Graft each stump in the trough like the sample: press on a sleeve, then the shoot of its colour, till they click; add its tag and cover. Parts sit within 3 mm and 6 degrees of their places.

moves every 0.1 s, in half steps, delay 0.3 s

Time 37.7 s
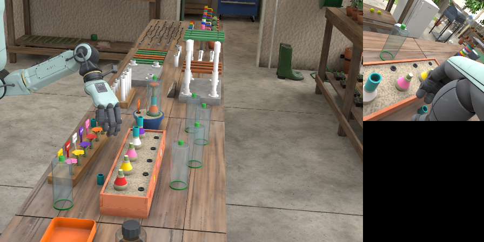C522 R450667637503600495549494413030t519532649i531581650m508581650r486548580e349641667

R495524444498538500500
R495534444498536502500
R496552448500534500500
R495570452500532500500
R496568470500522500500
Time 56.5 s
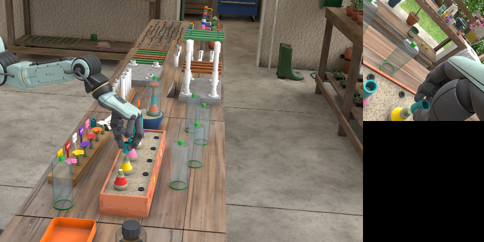C522 R469664604502598482596493473011t519541648i531570650m508572650r486552568e360623653

hold
hold
hold
R500506500t502530488i497485494m499484493
R498514500t502533486i497483493m499483492
R498516502t502534485i497482493m499482491
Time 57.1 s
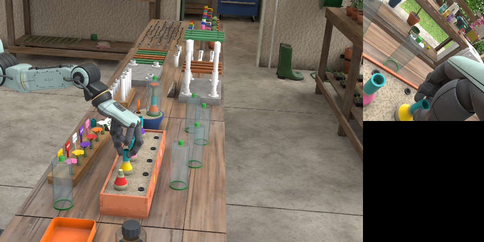C522 R468669604503599483596493473011t519541648i531570650m508572650r486552568e359624654

R496522501
R496528501
R496532501
R496532501502500502500t505534485i496484494
hold
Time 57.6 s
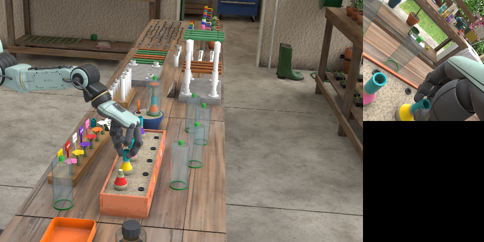C522 R468670604503598483596492473009t518542648i531569649m506571649r486552568e359624654

hold
R500516502
R502502502t504526490i497488495m501486494
R502502502t501509497i499496498m501495498
R500502502t500500499i501500500m499500500
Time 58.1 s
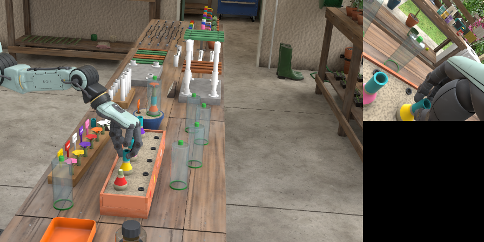C522 R468671604505598483596491473009t518542648i531570649m506571649r486552568e358625654

Rt500500499i500501500m499500500
Ri500501500m499500500
Rt500501500m500500499
Rt500498500i500503500m500503499
Rt501493501i500508500m501507500r500499503
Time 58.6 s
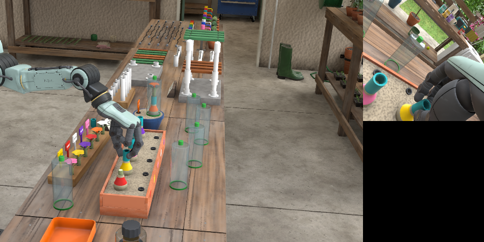C522 R468670604503599483596492472012t518540648i532571650m506573650r486552568e359625654

Rt502491501i500509500m501510500r500498507
Rt501494501i500506501m502506501r500497508
Rm502501500r500498507
Ri499500500r500499505
hold
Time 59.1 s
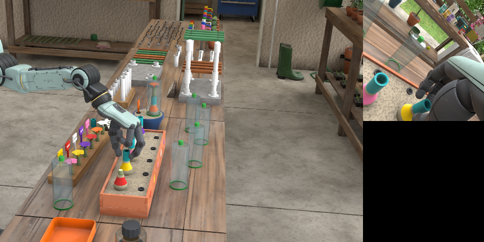C522 R468671605503599484596492473029t519532648i531580649m506582649r487550573e359625654

R502500498m500499500
R502496498
R500478498
R499460504500498500500
R491452524500492500500
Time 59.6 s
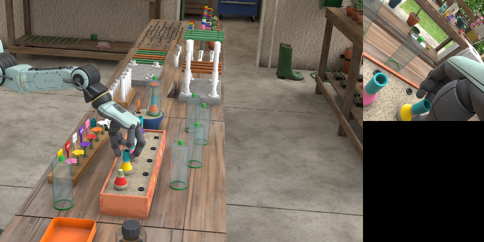C522 R469671604503599484596492472030t519531649i530580650m508581649r487548579e359624654

R482454551498484500500
R473470577498478502500
R466486595500472502500
R463502601500468502500
R463512601500468502500
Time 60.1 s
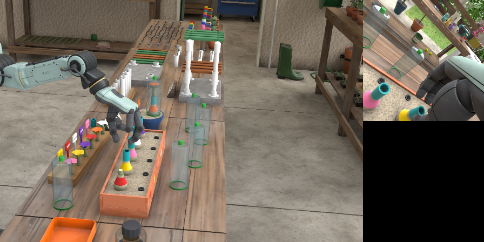C522 R467661610505598483597492479030t519531649i530580650m508581649r487548579e357626656

R464516603500470502500
R462518604500470502500
R461518602500468502500
R463518601500468500500
R464520603500468500500
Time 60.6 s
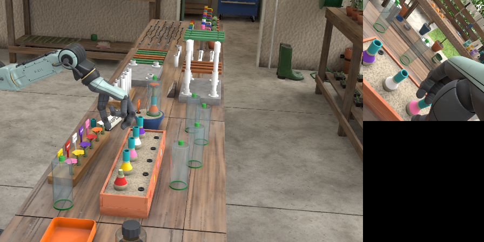C522 R457661636508598483600493506030t519531649i530580650m508581649r487548579e345633665

R462520604500468502500
R461518602500470502500
R463518601500470500500
R463518601500468500500
R463518601500468502500
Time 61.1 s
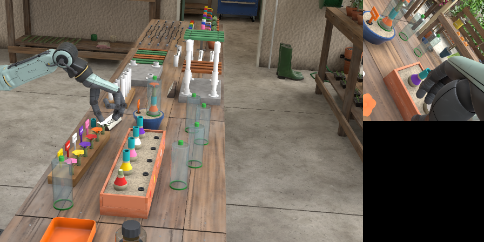C522 R446666667513598485592493538030t519531649i530580650m508581649r487548579e333638673

R463518601500470502500
R463516601500470500500
R463518599500468500500
R463520599502468500500
R465526599502470500500
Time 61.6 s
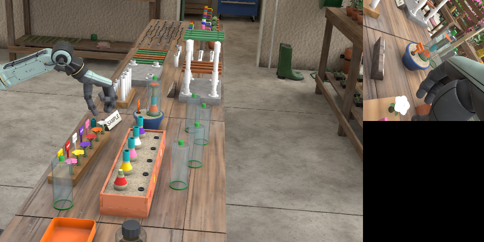C522 R435670695517598488578495563030t519531649i530580650m508581649r487548579e324640678

R464534595500470500500
R469544588500472500500
R472554575502478500500
R482556551502486500500
R491550524502492500500
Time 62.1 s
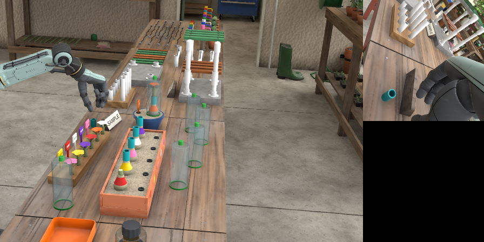C522 R425677722520598492556495583030t519531649i530580650m508581649r487548579e319641680

R497530507
R500510500
hold
hold
R500514500
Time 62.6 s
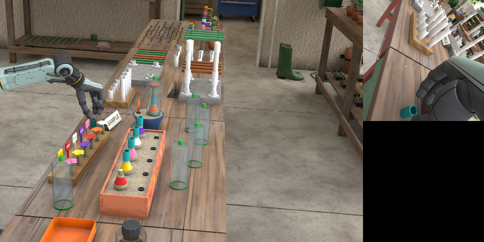C522 R422689731521598494548495588030t519531649i530580650m508581649r487548579e318641681

R500528498
R500534498
R500532500t501502500i500499500m500499500
R500522500t501505500i500496500m500496500
R500510500
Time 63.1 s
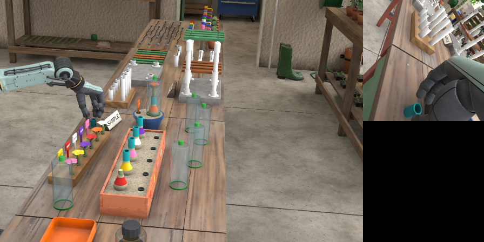C522 R422693731521598495548494588030t519531649i530580650m508581649r487548579e317641681

Rt500505500i500496500m500496500
Rt500504500i500496500m500496500
Rt500504500i500496500m500496500
Rt500504500i500496500m500496500
Rt500499500i500495500m500499500
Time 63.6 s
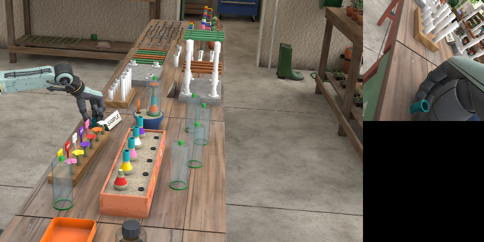C522 R422697731521598495548494588020t520537649i530576650m508576650r487548579e317641681

Rt500504499i500499500m500499500
R500496500t501513496i499496498m500495498r500501498
R500478498t502521493i499493497m500492496r500500496
R501456494t501515495i499493497
R506434480500504502500i499492498r500500497
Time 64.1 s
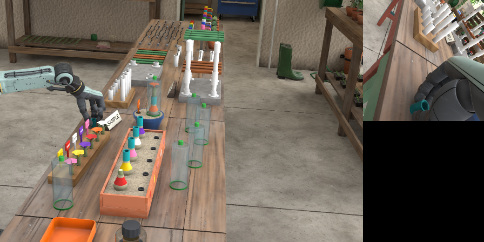C522 R422697731521598495548494588015t520538649i531572650m508573650r487548579e317641681

R513420461500510502500t500515495r500500497
R518424439500516500500t501517494i498491497m499492497r500500497
R525438422500520500500t501520493i498490496m499490496r500501497
R529456409500522502500t501521493r500501497
R529468402498524502500r500501497
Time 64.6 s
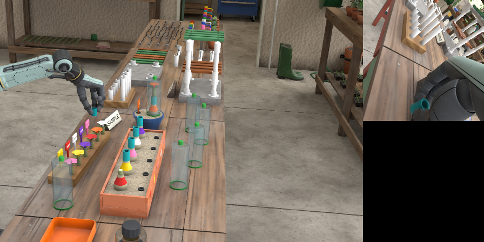C522 R424681725520598494552494585012t520541648i531572650m508572649r487549573e318641681

R531476400498526500500r500501497
R531484400500526500500
R530488398500526500500
R530486398498526500500t501520493i498489496r500502499
R532486398498526500500
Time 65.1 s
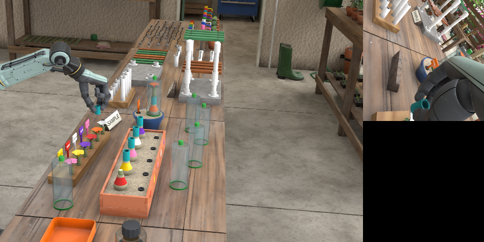C522 R431671699518598491570494571011t520542648i531572649m508572649r486550569e321641679

R532488398498526500500
R530486398498526500500
R529486400500526500500
R531486400500526500500
R530486398498526500500
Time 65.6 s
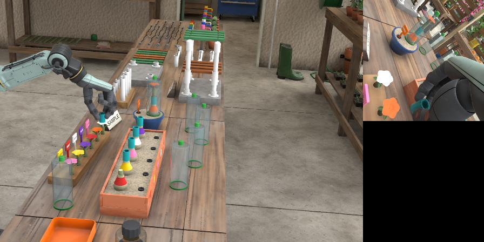C522 R439668674515598487584494555011t520542648i531572649m508572649r486552567e327639675

R530486398498526500500
R531486400500526498500
R531486400500526498500
R529486398498526500500
R529486400498526500500
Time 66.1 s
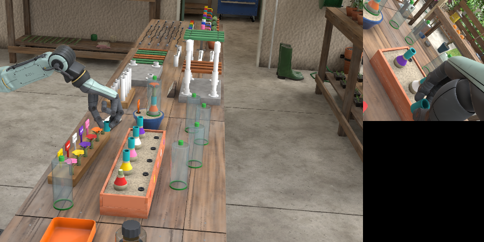C522 R448664643511598485595494530011t520542648i531571649m507572649r486552567e337636667

R531486400500526498500
R531486400500526498500
R530486398498526500500
R531486400498526500500
R531490400498526498500
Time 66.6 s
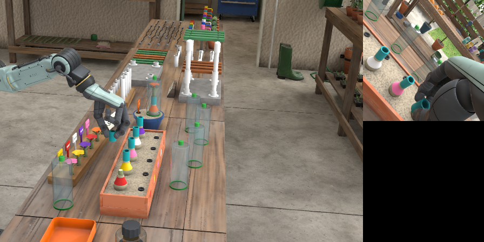C522 R456660615507598483600494506011t520542648i531571649m507572649r486552567e348631657

R531496402500524498500
R529504411500522498500
R519516433498518498500
R511524463498510498500
R505516487
